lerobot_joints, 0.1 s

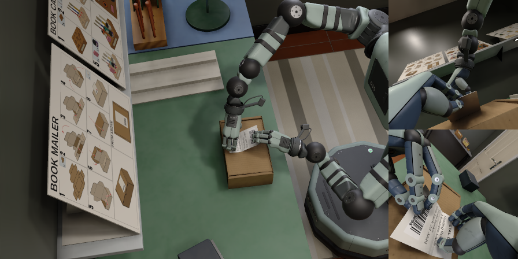R joints 113 14 45 74 14 -26 -71, 598 -22 87, 0 2 -100, 46 89 2, 36, tips 13 14 104, 18 63 105, 4 62 105, -11 64 102. L joints 60 27 66 108 -77 30 -125, 523 -16 112, 74 -57 -36, -50 -10 -86, 0, tips 11 -31 104, 18 -41 105, 3 -46 105, -10 -46 101. Torso joints 618. Base. Camera 833 936 1653, -6 -55 -83, -98 21 -7
{"right_j1.pos": 113.4, "right_j2.pos": 14.3, "right_j3.pos": 44.8, "right_j4.pos": 74.4, "right_j5.pos": 14.0, "right_j6.pos": -26.2, "right_j7.pos": -70.5, "right_grip.pos": 45, "right_thumb_x.pos": 12.9, "right_thumb_y.pos": 14.3, "right_thumb_z.pos": 104.3, "right_index_x.pos": 17.7, "right_index_y.pos": 63.5, "right_index_z.pos": 105.4, "right_middle_x.pos": 3.6, "right_middle_y.pos": 62.5, "right_middle_z.pos": 104.8, "right_ring_x.pos": -10.9, "right_ring_y.pos": 63.7, "right_ring_z.pos": 102.2, "left_j1.pos": 60.4, "left_j2.pos": 26.6, "left_j3.pos": 66.1, "left_j4.pos": 107.7, "left_j5.pos": -77.4, "left_j6.pos": 29.7, "left_j7.pos": -125.1, "left_grip.pos": 0, "left_thumb_x.pos": 11.3, "left_thumb_y.pos": -31.4, "left_thumb_z.pos": 104.1, "left_index_x.pos": 18.2, "left_index_y.pos": -41.0, "left_index_z.pos": 105.1, "left_middle_x.pos": 3.4, "left_middle_y.pos": -45.7, "left_middle_z.pos": 105.3, "left_ring_x.pos": -10.1, "left_ring_y.pos": -46.0, "left_ring_z.pos": 101.3, "t1.pos": 618.1, "forward.pos": 0.0, "left.pos": 0.0, "turn_left.pos": 0.0}

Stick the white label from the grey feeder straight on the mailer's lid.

{"right_j1.pos": 112.6, "right_j2.pos": 14.4, "right_j3.pos": 44.7, "right_j4.pos": 74.2, "right_j5.pos": 13.8, "right_j6.pos": -26.0, "right_j7.pos": -70.7, "right_grip.pos": 43, "right_thumb_x.pos": 12.0, "right_thumb_y.pos": 17.2, "right_thumb_z.pos": 104.3, "right_index_x.pos": 17.8, "right_index_y.pos": 63.4, "right_index_z.pos": 105.4, "right_middle_x.pos": 2.6, "right_middle_y.pos": 65.4, "right_middle_z.pos": 105.8, "right_ring_x.pos": -11.0, "right_ring_y.pos": 63.5, "right_ring_z.pos": 102.1, "left_j1.pos": 60.0, "left_j2.pos": 27.0, "left_j3.pos": 67.5, "left_j4.pos": 107.9, "left_j5.pos": -76.0, "left_j6.pos": 29.6, "left_j7.pos": -125.0, "left_grip.pos": 10, "left_thumb_x.pos": 13.3, "left_thumb_y.pos": -26.9, "left_thumb_z.pos": 104.1, "left_index_x.pos": 19.2, "left_index_y.pos": -51.1, "left_index_z.pos": 105.6, "left_middle_x.pos": 3.4, "left_middle_y.pos": -51.3, "left_middle_z.pos": 105.3, "left_ring_x.pos": -10.2, "left_ring_y.pos": -51.5, "left_ring_z.pos": 101.3, "t1.pos": 617.1, "forward.pos": 0.1, "left.pos": -0.2, "turn_left.pos": 0.0}
